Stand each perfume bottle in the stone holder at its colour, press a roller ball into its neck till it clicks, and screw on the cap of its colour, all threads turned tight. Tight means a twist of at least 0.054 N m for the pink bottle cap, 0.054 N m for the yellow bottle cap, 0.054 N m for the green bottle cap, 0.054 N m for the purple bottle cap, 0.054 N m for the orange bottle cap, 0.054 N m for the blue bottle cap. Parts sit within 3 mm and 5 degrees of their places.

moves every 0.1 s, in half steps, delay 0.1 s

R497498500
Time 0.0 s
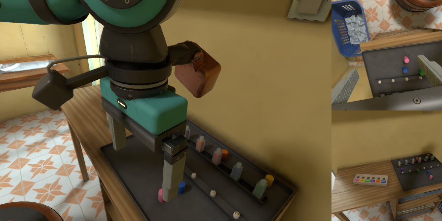C531 R489552298500600500433500574110

R499496514500496500500
R503494536500488500500
R510494566500480500500
R517494597500470500460
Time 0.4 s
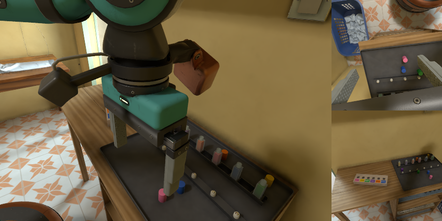C531 R489552301500600500431500572110

R522496619500464500460
R525496632500460500460
R525498639502460499460
R525498642502460499476
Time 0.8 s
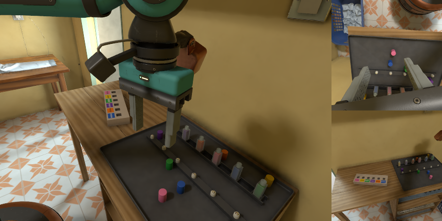C531 R493552320500600499418500557054

R526498644502460499500
R526496644502460499500
R526498644503460500500
R526498644501460502500
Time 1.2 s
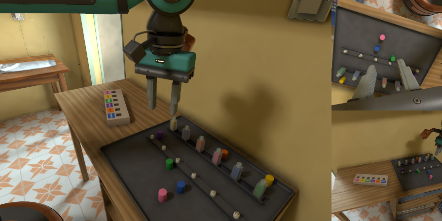C531 R497552343500600499407501538040

R525500645501460502500
R526502644502460499500
R526508644502460499500
R525516642502460499500
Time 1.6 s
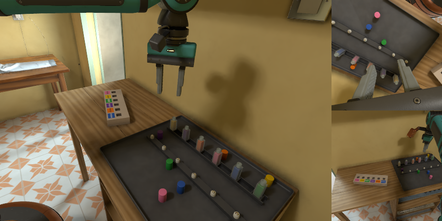C531 R502552365500600499401500516040

R525526639502460499500
R524536638501460502500
R525548632501460502500
R522562626501460502500
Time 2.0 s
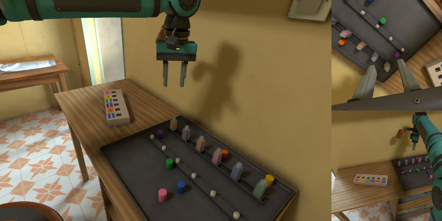C531 R506557388500600499400500494040

R519578616502460499500
R518592604502460499500
R515606588502460499500
R512618572502460499500
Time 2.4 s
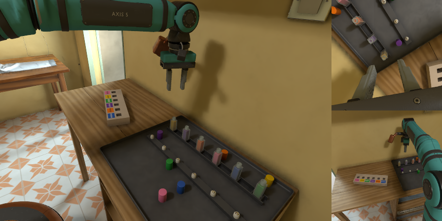C531 R509570406500600499404500472040

R508626555502460499500
R505628537500460500500
R502618524500462500500
R500600513500468500500
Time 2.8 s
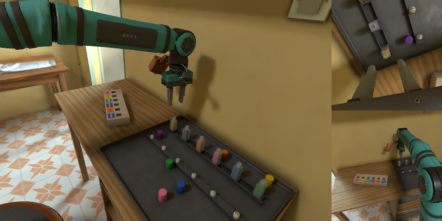C531 R511590415500600499413500451040

R498568504501478502500
R497536500
hold
hold
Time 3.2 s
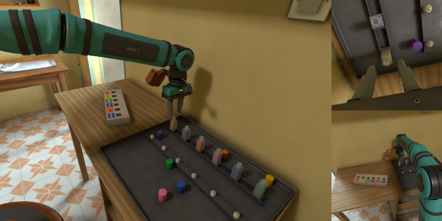C531 R511601416500600500419500441040

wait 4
R497496500
hold
hold
R496516501500502497500
R496538501
R496556501
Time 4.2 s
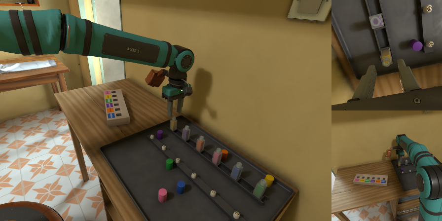C531 R511602416500600500419500441040

R497560500500502500500
R499550498
R499538498
R497520500
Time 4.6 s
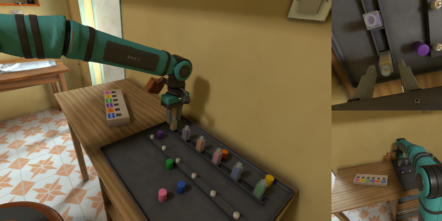C531 R511611416500600500419500442040

R497510500
hold
R497498500500500500478
hold
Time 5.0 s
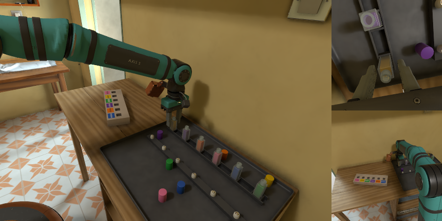C531 R511614416500600500419500442040

hold
hold
hold
R500496500500500500495
hold
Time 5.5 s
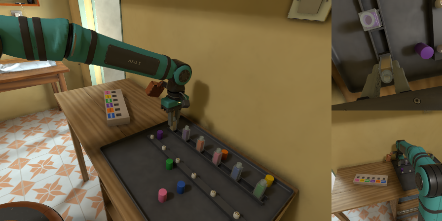C531 R511614416500600500419500442021

hold
R497498500
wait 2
R497474500
R497450500
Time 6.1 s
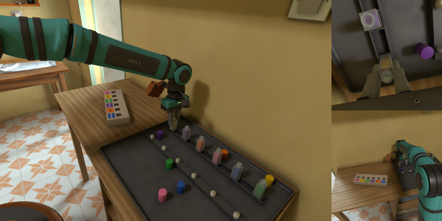C531 R511614416500600500419500442021

R491418505500502500500
R483400514500504500500
R458402534500506500500
R432418555500508500500
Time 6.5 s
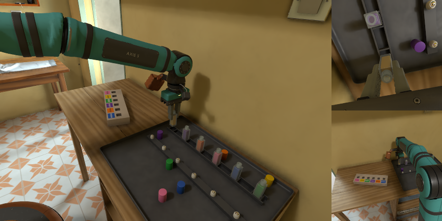C531 R510604417500600500418500443021

R408444574500510500500
R399464585500512500500
R394480588500512500500
R393488590500510500500
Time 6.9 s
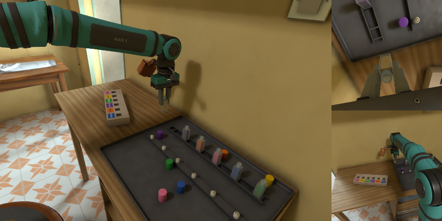C531 R498594427500600500415500447021

R390494589502510499500
R391496591503510500500
R391498588501510502500
R391498588501510502500
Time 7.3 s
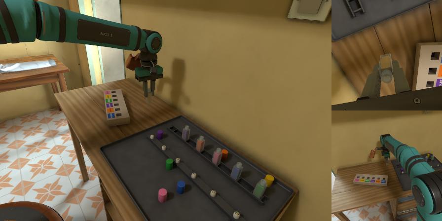C531 R481593442501600499412500452021

R391498588501510502500
R393496590500510500500
R393496590500512500500
R393498590500512500500
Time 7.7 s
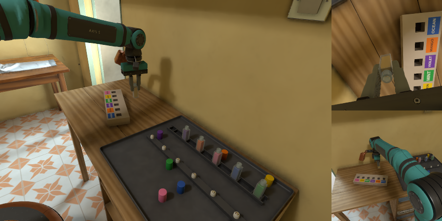C531 R464593456500600499410500457021

R393500590503512500500
R393502587503510500500
R397510583503510500500
R405522577501510502500
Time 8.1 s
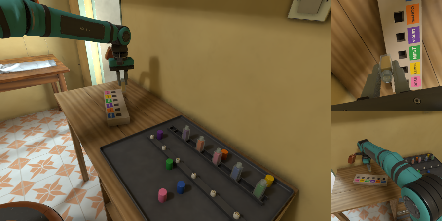C531 R446593470501600499407500463021

R429538558501510502500
R455548537
R477538516
hold
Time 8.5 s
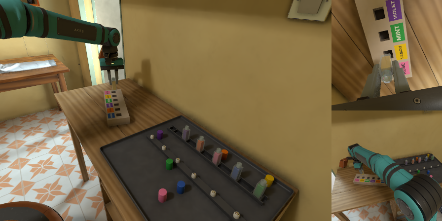C531 R433598481500600500405500468021

hold
hold
R500498497
hold
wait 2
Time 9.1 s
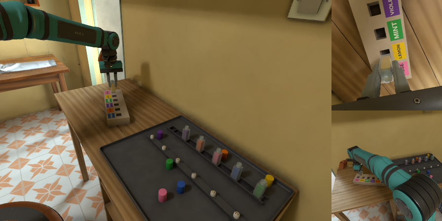C531 R432601482500600500405500469021

R502496496
R503496495
hold
hold
R500498497
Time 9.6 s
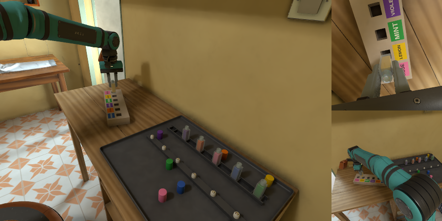C531 R433601482500600500405500469021

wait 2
R500506497
R502514496
R502520496
R502520496
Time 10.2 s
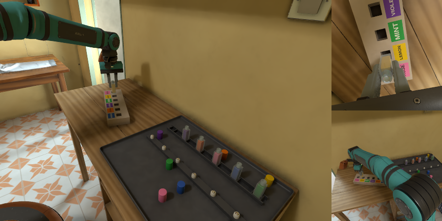C531 R433602481500600500405500469021

R500522497
R500526497
R500530497
R500532497
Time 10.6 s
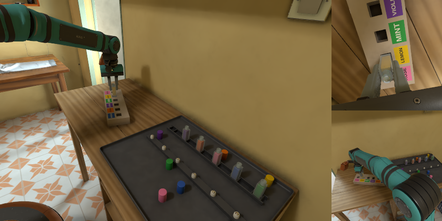C531 R433607481500600500405500469021

R500526497
R500520497
hold
hold
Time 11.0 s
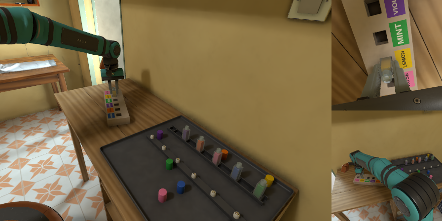C531 R433611481500600500405500469021

R499500498
hold
hold
R499500498500502500513
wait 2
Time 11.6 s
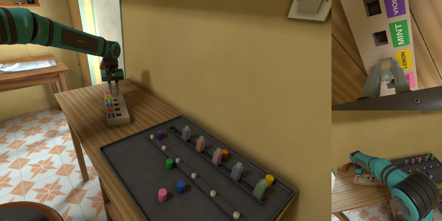C531 R433612481500600500405500469023

R500498497500500500500
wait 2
R500474497
R502448496500500500506
R508416491500498500500
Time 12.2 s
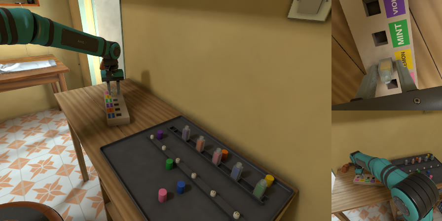C531 R433612481500600500405500469034

R521398478500496500500
R547408454500494500500
R574430430500492500500
R593460412500490500500
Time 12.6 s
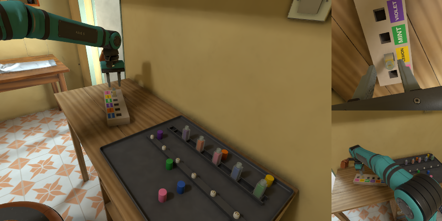C531 R436598479500600500405500468040

R604478403500490500500
R606488399500490500500
R607494397500490500500
R607496397500490500500
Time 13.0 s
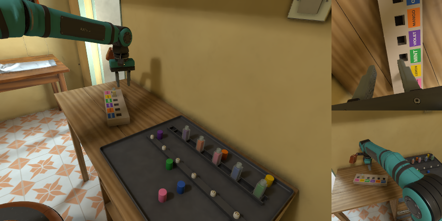C531 R452593465500600500407500463040

R609498399499490498500
R609498399499488498500
R607498400499488498500
R606498399499490498500
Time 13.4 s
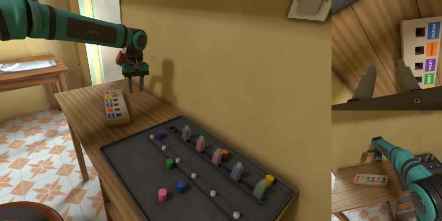C531 R469593449500600500410500457040

R606498399499490498500
R607498397499490498500
R609498399500490500500
R609498399500490500500
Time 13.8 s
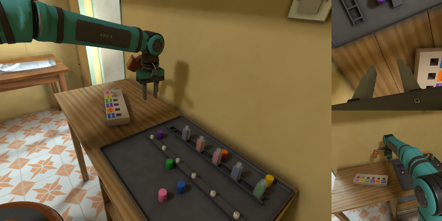C531 R487593433500600500412500452040

R607496400500490500500
R606498399499490498500
R604500400499490498500
R601510403499490498500
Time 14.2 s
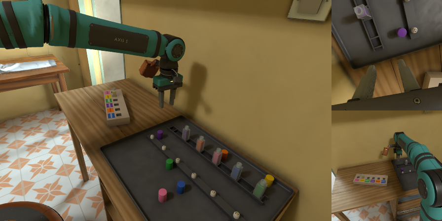C531 R505593417499600501415500447040

R595522410499490498500
R571540432499490498500
R544548456
R519538479
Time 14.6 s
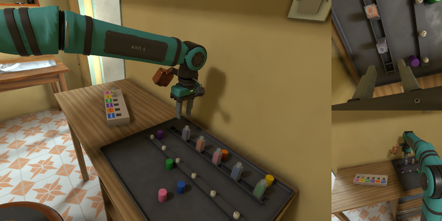C531 R520596403499600500419500442040

R507520492499498498500
hold
hold
hold
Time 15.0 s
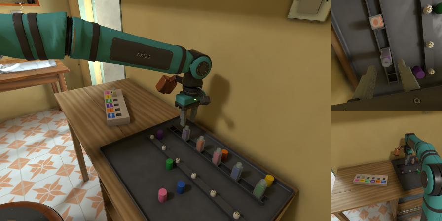C531 R523601400500600500420500440040

hold
hold
R495498504
hold
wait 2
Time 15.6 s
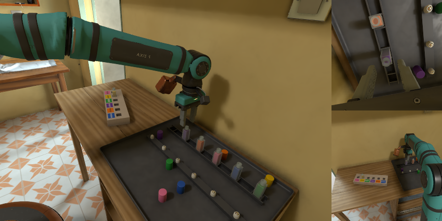C531 R523602400500600500420500440040

hold
R497516500500498500500
R498538501
R498554501
R498558501500498500500
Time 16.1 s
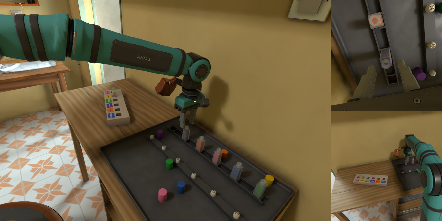C531 R523605400500600500420500440040

R497550500
R497540500
hold
R497510500
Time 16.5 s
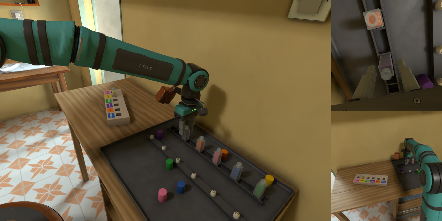C531 R523613401500600500421500439040

hold
R497498500500500500478
hold
hold
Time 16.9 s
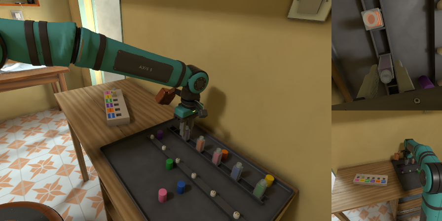C531 R523614401500600500421500439022

hold
hold
R497498500502500499495
hold
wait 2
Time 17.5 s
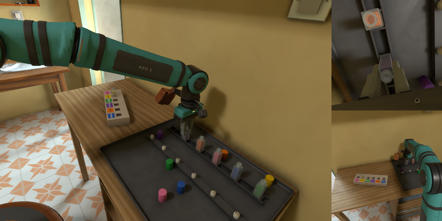C531 R523614400500600500421500439021

R498474501
R497446503
R489412506500502500500
R476394515500506500500
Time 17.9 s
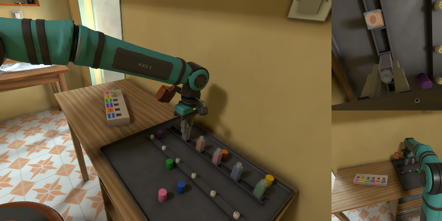C531 R523610401500600500421500439021

R447404536500508500500
R416428558499510498500
R391460575499512498500
R379480585500514500500
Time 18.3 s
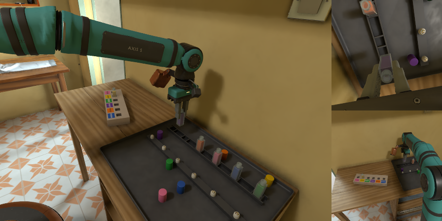C531 R514596407500600500418500443021

R374492586501514502500
R374496586501514502500
R372498586501512502500
R373496588500512500500
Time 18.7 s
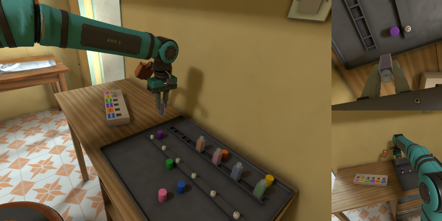C531 R495595420500600500414500449021

R373498588500514500500
R374498586501514502500
R374498586501514502500
R374498586501512502500
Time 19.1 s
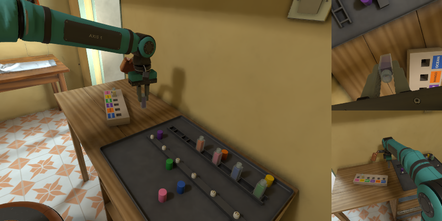C531 R475595434500600499410500456021

R374498586501512502500
R374500586501514502500
R379510583501514502500
R387522576501514502500
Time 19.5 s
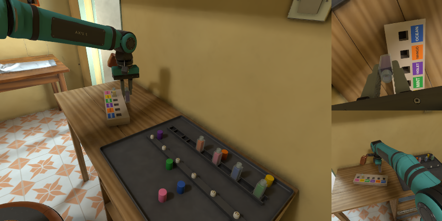C531 R455595448500600499407500463021

R414540556503512500500
R445548537
R473540517500506500500
hold
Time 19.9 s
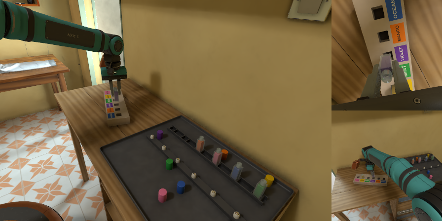C531 R441602457500600500405500469021

R496508501500502500500
hold
hold
hold
